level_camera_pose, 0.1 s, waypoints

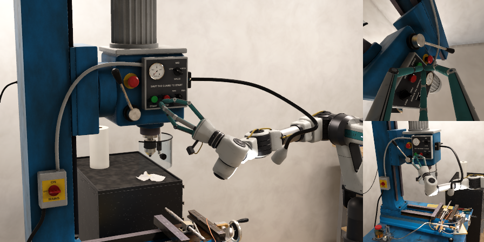R -60 312 1866, -82 -48 31, 26 -79 -55, 4, tips 0 -8 199, 7 4 200, -7 4 199. Base. Camera 1847, 0 19 98, 100 -1 0
R485578717418452531526421445004t500500500i500500500m500500500 B500500500

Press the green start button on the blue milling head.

R485578716418452531526421445005t500501500i500500499 B500501500
